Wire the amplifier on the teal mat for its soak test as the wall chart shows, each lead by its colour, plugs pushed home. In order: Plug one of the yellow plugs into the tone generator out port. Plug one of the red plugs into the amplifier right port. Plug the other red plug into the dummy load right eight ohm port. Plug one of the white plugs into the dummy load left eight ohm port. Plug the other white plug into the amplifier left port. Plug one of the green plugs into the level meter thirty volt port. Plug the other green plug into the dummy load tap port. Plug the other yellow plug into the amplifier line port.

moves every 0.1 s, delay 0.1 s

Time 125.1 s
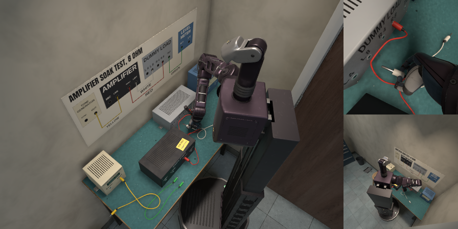C551 R522800462447581474556556562002t513528590i516549592m505538552r491536547l482535543e545703498

R497501495499502500500
R494503491499503499500
R490505487498505498500e486506493
R489506486498505498500
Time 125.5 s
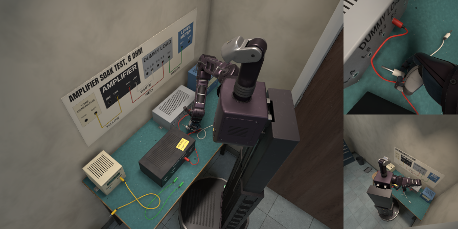C551 R520801459447581475559556559002t513528590i516548592m505538552r491536547l482535543e542705497

R491510489498504498500
R495513492
R502512492500501499500
R509508490
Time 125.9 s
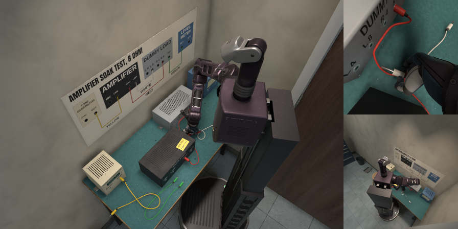C551 R518805456448582475562556555002t513528590i516548592m505538552r491536547l482535543e539707494

R514504488
R516501487
R518500486
R517500485
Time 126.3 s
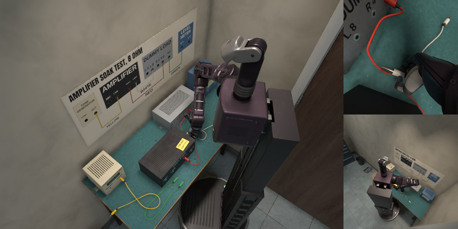C551 R523807452448582476562555555002t513528590i516548592m505538552r491536547l482535543e540711492

R518500485
R516499486
R513495490
R508491495
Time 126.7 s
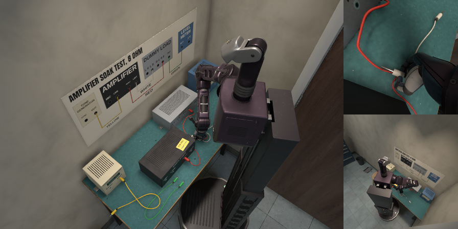C551 R530806446448582476562555555002t513528590i516548592m505538552r491536547l482535543e542714490

R502486501
R498483505
R495483508
R495486510
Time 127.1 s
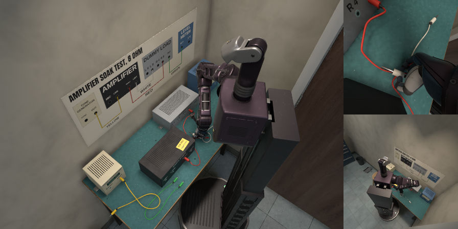C551 R530800448448582476562555555002t513528590i516548592m505538552r491536547l482535543e543710494

R493493513
R492499516
R491503518
R492504518
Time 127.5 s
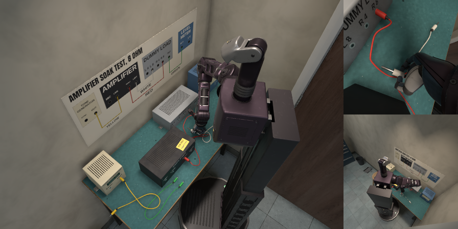C551 R528798453448582476562555555002t513528590i516548592m505538552r491536547l482535543e544707496

R492503516
R494502512
R496501506
hold
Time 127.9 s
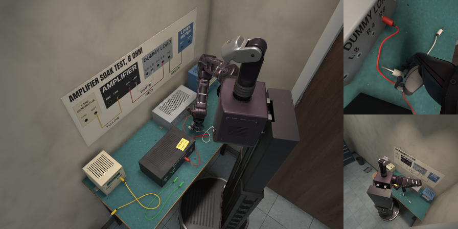C551 R525800459448582476562555555002t513528590i516548592m505538552r491536547l482535543e545704498

hold
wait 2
R499497500499502500500
R496495502499503499500
R492492505499504498500
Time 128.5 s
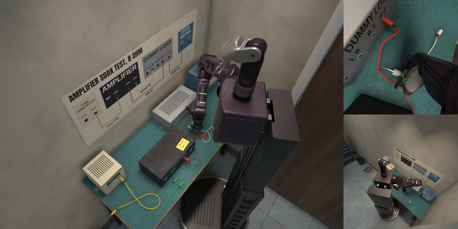C551 R525799460448582476563556554002t513528590i516548592m505538552r491536547l482535543e545703498

R490492506499505498500
R487493508499504499500
R487497510
R489499509
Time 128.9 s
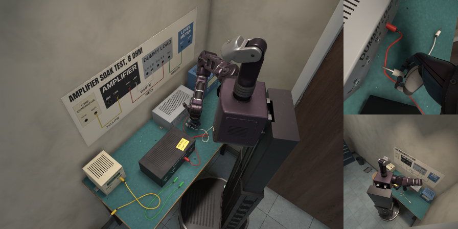C551 R520796463448583478567555549002t513528590i516548592m505538552r491536547l482535543e544699500

R492499506
R495499502
R498500500
hold
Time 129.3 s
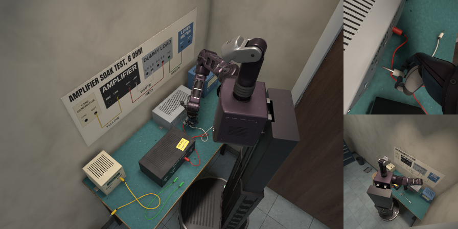C551 R518796465448583478567555549002t513528590i516548592m505538552r491536547l482535543e544698500

hold
hold
R497501502497499497500
R494503504495497495500
R494506504496497496500
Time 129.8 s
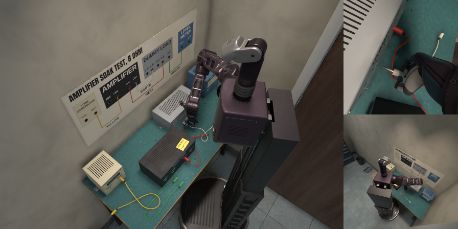C551 R517797466450583475568555549002t513528590i516548592m505538552r491536547l482535543e544698500

R497508501
R499506500499500499500
hold
R498500501
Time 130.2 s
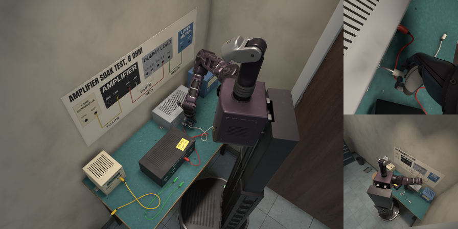C551 R516799467454584472569554548002t513528590i516548592m505538552r491536547l482535543e542698500

R496499503
R494499504
R495499503
R497500502
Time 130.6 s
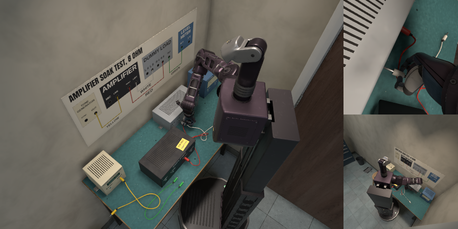C551 R514799468453584472569554548002t513528590i516548592m505538552r491536547l482535543e541697500

R499500500
hold
hold
R497500501t504519489i503480486
R494500503t505520488
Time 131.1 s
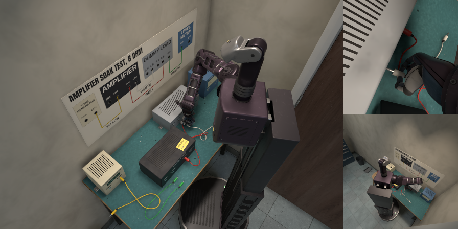C551 R514799469453584472569554548002t513528590i516548592m505538552r491536547l482535543e541697500

R493500505i504480485
R492499506t505520488
R490499507
R488499507
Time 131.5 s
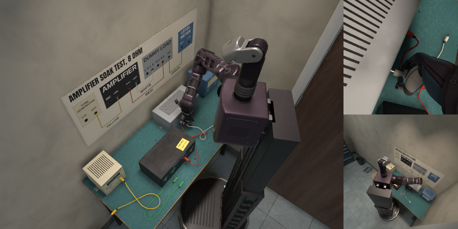C551 R512799470454584472569554548002t511528589i515549592m505538552r491536547l482535543e540697500

R486499507
R486499508
R485498509
R486498508t508519489i505478485
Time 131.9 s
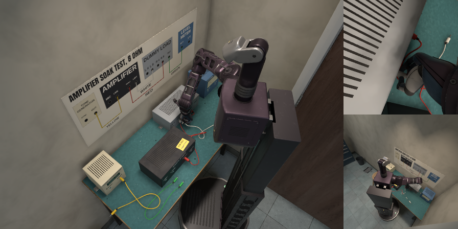C551 R510799472454584471569554548001t509529589i515549592m505538552r491536547l482535543e539697500

R486498508
hold
Rt508520488i505477483
R493499502
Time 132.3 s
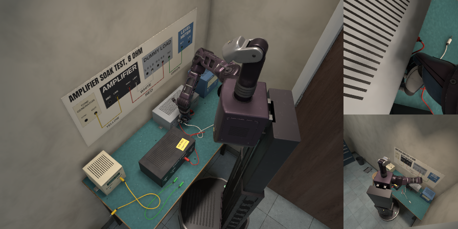C551 R509799473454584472569554548001t509530589i515549593m505538552r491536547l482535543e539696500

hold
R493499502t508517490i505479485m500500501l500499501
R494499501t506508497i502489492m500499504r500499503l501498502
R495499500t505497501i500503498m500498507r500497505l500499504
R496499500t504492503i499507499m500500505r500499504l500499504
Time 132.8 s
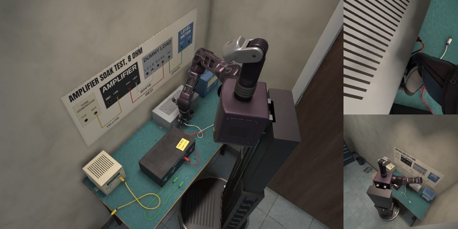C551 R509799473454584472569554548001t509530589i515550593m505537555r491536549l482534544e539696500

R498499499t505491503i500507499m500500505l500499503
R501499497t503492501i500506499m500500504r500500502l500500502
R503497497t501497499i500503499
R504494498t500500499i499500500m500500502r500500502l500500501
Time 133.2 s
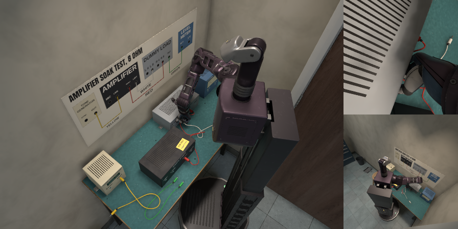C551 R508799473453584472569555548014t515521592i515558591m505536561r491534552l482533548e539696500

R506487498i500499500r500500502l500500501
R510477497
R515469496501503499500i500499500l501500501
R521466496502507499500r500500501
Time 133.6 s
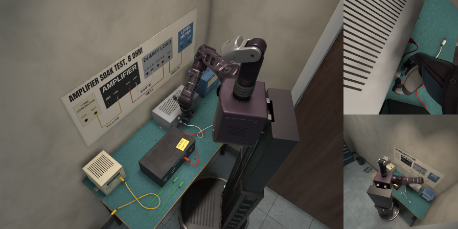C551 R511792472453584472569554548013t514521591i514558591m505536562r491534555l481534549e542693502

R525470497504512497500
R528477499505518496500
R530485501506522494500l500499501
R531492503506524493500
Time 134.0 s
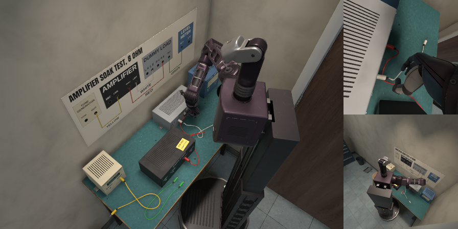C551 R523781473453588488581548534012t514522591i514557591m505536562r492534555l482533549e552686505

R531496504506525492500
R530500504505525492500
R529503504504525492500
R529505504504525491500
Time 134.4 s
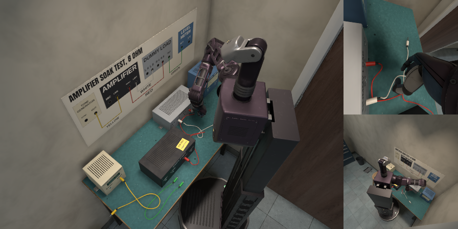C551 R534781475461592507592538510012t514522591i514557591m505536562r492534555l482532550e554686506

R529505504503524491500
R530505504502524491500
R529505505501524491500
R529506505501525490500
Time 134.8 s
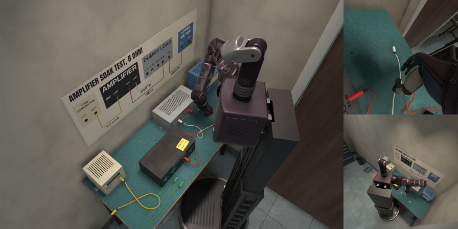C551 R547783478478595522594527479012t514522591i514557591m505536562r492534555l482532550e557686506

R528507505500525490500
R528508505499525491500
R528510506498524491500
R529514507497524491500
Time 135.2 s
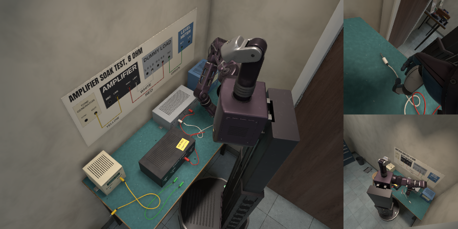C551 R560787481501597525582513444012t514522591i514557591m505536562r492534555l482532550e561686506

R529517506497524491500
R527519506497523492500
R522517505497519494500e496510498
R515514503497514496500
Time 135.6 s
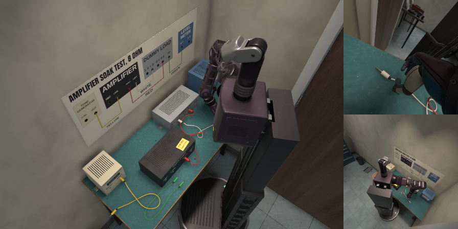C551 R571793483518597518563503423012t514522591i514557591m505536562r492534555l482532550e561688505

R508509501498508498500
R504503500
hold
hold
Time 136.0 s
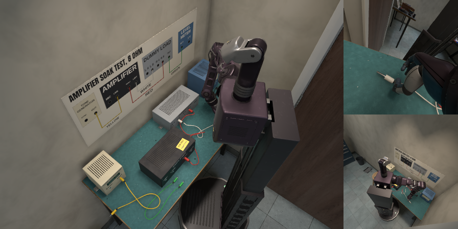C551 R574796484522597514556500417012t514522591i514557591m505536562r492534555l482532550e560691505

hold
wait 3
R501503500
R502508501
R503514501
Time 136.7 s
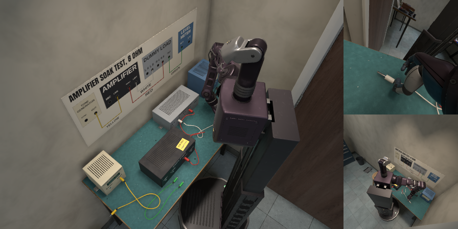C551 R575797484522597514556500417012t514522591i514557591m505536562r492534555l482532550e560691505

R504518502
R504521502
R504521502
R502517500
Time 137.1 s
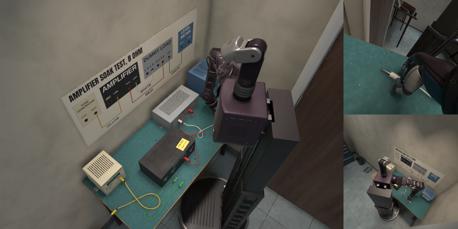C551 R576805485522597514556500417012t514522591i514557591m505536562r492534555l482532550e558697503

R500511500
R500505499
hold
hold
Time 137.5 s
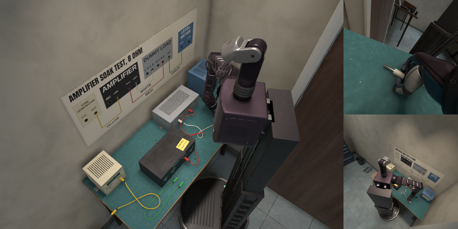C551 R577809485522597514556500417012t514522591i514557591m505536562r492534555l482532550e557702500

hold
Rt500505499i500495500
hold
Rt500504500
Rt500502500i500495500
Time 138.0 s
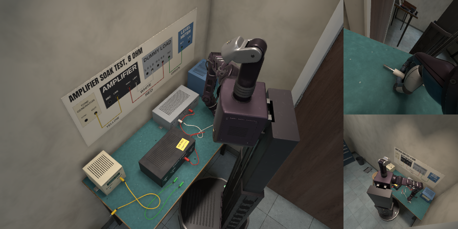C551 R577809485522597514556500417007t514525590i515553592m505536562r492534555l482532550e557702500

Ri500495500
Rt500497500i501495500
Rt500501498i500497498
Rt501509496i502492495m500500498r500500498l501501498
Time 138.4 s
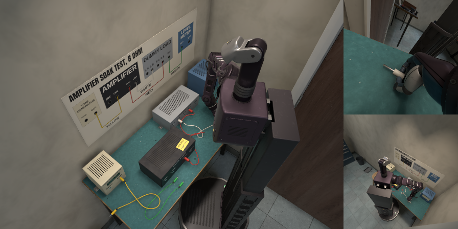C551 R577809485522597514556500417006t514524591i515550592m505536562r492534555l482532550e557702500

Rt502517492i503488492m500500497
Rt502516492i503487492r500500497
Rt502517491i503485491m500500497l500500498
Rt502516492m500500497r500500498
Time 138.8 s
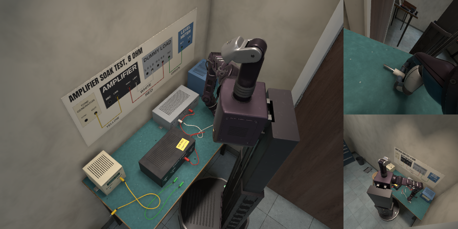C551 R577809485522597514556500417002t515527589i515549591m505536560r492534553l482533548e557702500

Rr500500498l500500498
Rm500500497r500500498l500500498
R499500499
R499502499t502516491m500500498r500500498l500501498
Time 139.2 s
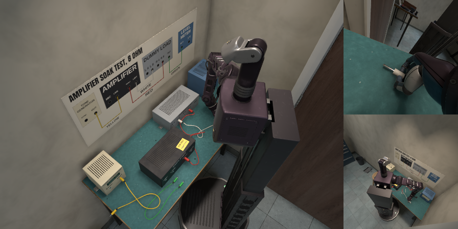C551 R577809485522597514556500417002t515528590i516549591m505537556r492534551l482533546e557702500

Rm500500498r500500498
hold
Rm500501498r500501498l500501498
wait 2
R500496499
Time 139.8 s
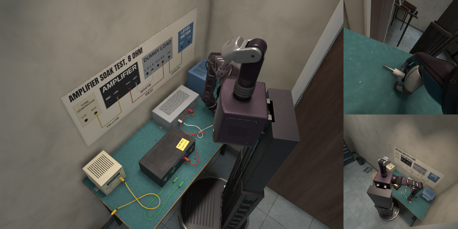C551 R577809485522597514556500417002t515528589i516549591m505537553r492535548l482535543e557702500

R500490499
R500479499r500501499
R500470499
R500462499
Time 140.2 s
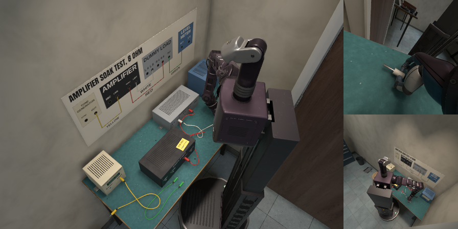C551 R577805485522597514556500417002t515528590i516549591m505538553r492535547l482535543e558699502

R500456499
R500453499
R500453499
R499458499
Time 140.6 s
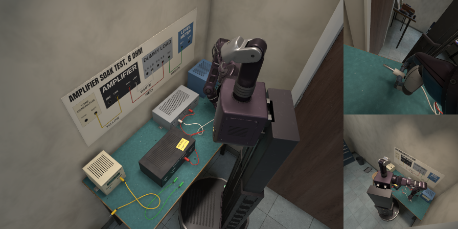C551 R577789485521597515556500417002t515528590i516549591m505538553r492536547l482535542e566684506

R499465499
R499475499
R500483500
R499491500
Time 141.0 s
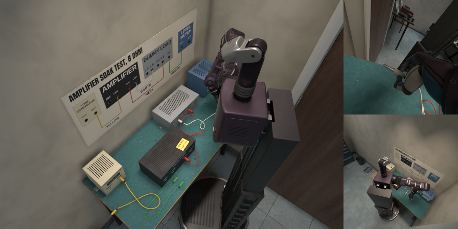C551 R577774485521597515556500417002t515528590i516549591m505538553r492536547l482535542e575672506

hold
hold
hold
B500501501
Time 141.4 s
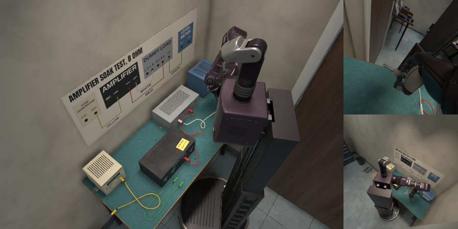C551 R577772485522597514556500417002t515528590i516549591m505538553r492536547l482535542e577671506

B499506507
B497517520
B495529535
B492541549
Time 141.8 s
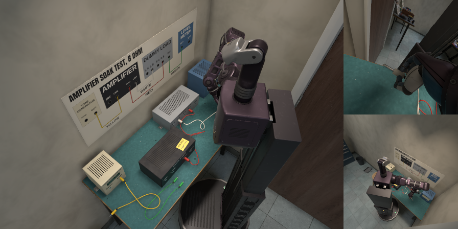C551 R573773482521597515559499419002t515528590i516549591m505538553r492536547l482535542e574671503

B490550560
B488557569
B487561574
R501500499 B486562575
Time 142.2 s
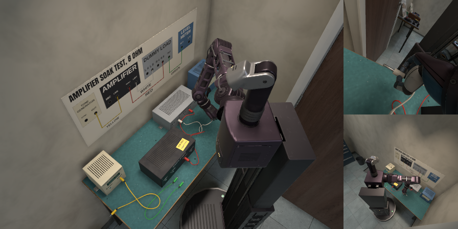C551 R557772458518597519572500431002t515528590i516549591m505538553r492536547l482535542e555671482

B486561574
B487557569
B490550560
B492541550
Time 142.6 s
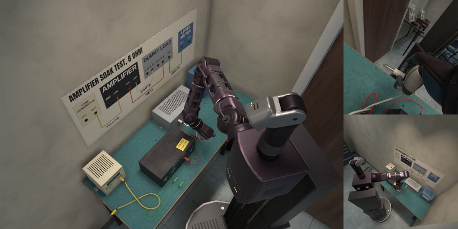C551 R544772424513597523586500449002t515528590i516549591m505538553r492536547l482535542e535671444

Rt503516492i503484489 B494530537
B496518522
B499508509
hold
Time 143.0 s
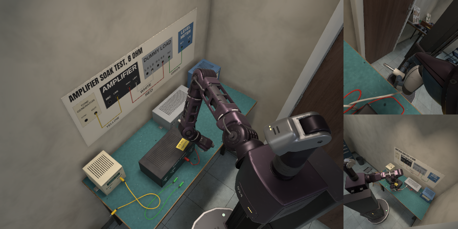C551 R541772414512597523590500456002t516528590i515549591m505538553r492536547l482535542e531671432

hold
hold
hold
hold
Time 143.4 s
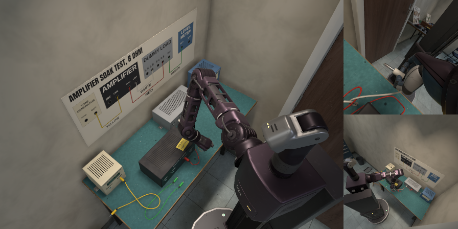C551 R541772414512597523590500456003t516528590i515549591m505538553r492536547l482535542e531671432

hold
hold
R501501497501497501500
R502503494501493503500
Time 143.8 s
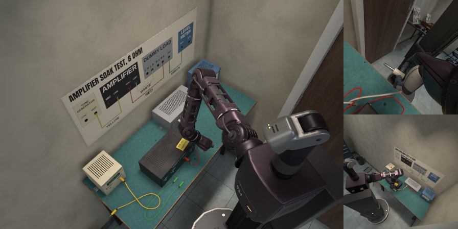C551 R541772414511597524590500457002t516528590i515549591m505538553r492536547l482535542e531671432

R504506491502487506500
R504508491503482508500
R503510492502478510500
R502511494501476511500
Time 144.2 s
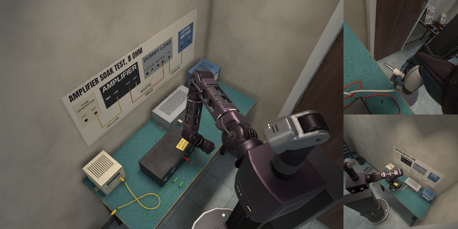C551 R542776411495596527597511479002t516528590i515549591m505538553r492536547l482535542e528674431

R501511495501476511500
R501511495500476511500
R501512495499476511500
R501512496498476511500
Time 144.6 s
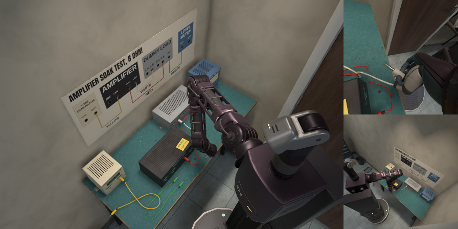C551 R542780410475594523597524508002t516528590i515549591m505538553r492536547l482535542e526678430

R501512496496475511500
R501511497496475510500
R500511497495476510500
R500512497494476510500
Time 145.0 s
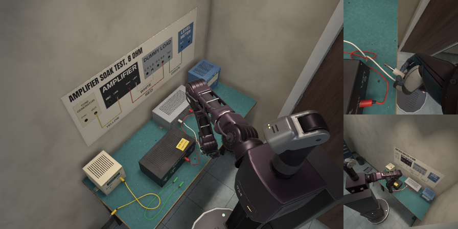C551 R541785408454589504582540541002t516528590i515549591m505538553r492536547l482535542e525685428

R500513497493476509500
R500515498493477508500
R497519500494481506500
R496524501496486505500
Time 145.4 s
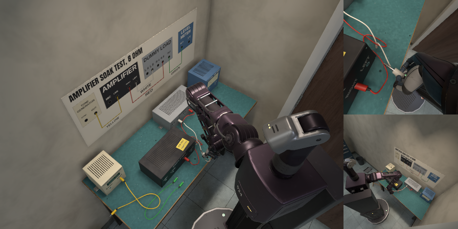C551 R541790407447583482563552557002t516528590i515549591m505538553r492536547l482535542e525688428

R495524502498491503500
R495519502499496501500
R497511501
hold
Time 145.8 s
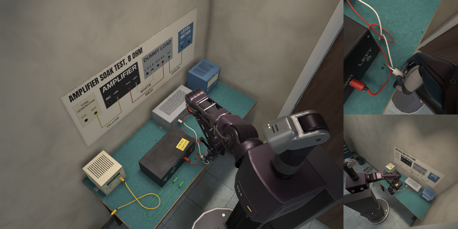C551 R539799408447581474555556562002t516528590i515549591m505538553r492536547l482535542e525695425

R500500499
Rt501516492
hold
hold
hold
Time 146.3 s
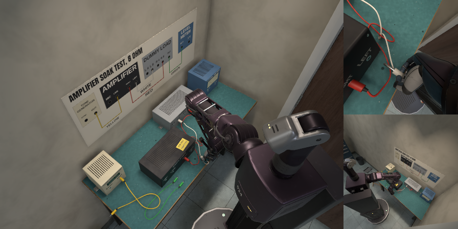C551 R539800408447581474555556562003t516528590i515549591m505538553r492536547l482535542e525696425

R497499501500499500500
R493499503501498501500
R489499507501496501500
R486499509502495502500
